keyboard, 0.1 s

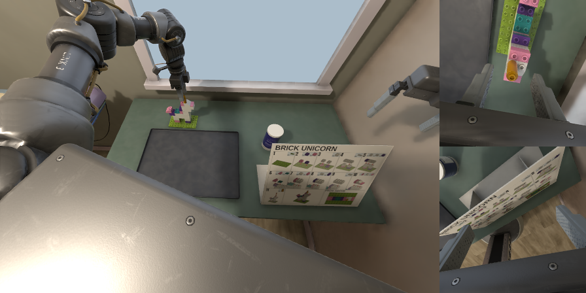R 456 310 274, 0 100 0, 92 0 -39, 110. L -178 527 619, 0 100 0, 9 0 100, 50. Head 23 58. Camera 737, 0 85 52, 100 0 0

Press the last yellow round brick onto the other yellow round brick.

L> d1 r12 s10
